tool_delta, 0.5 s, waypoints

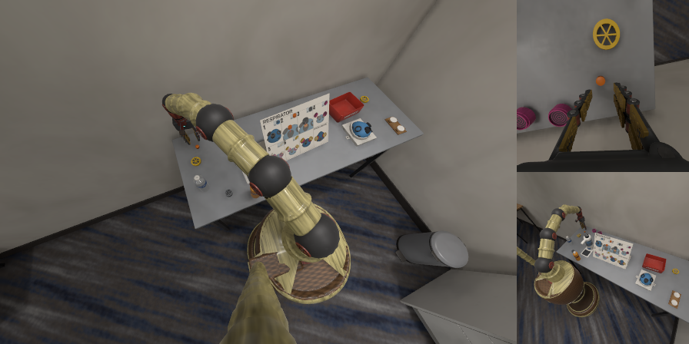R -388 865 608, 0 100 0, -97 0 -23, 46. Base. Camera 934, 1 91 41, 100 -1 0

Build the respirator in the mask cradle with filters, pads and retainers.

R517495538 B500500500
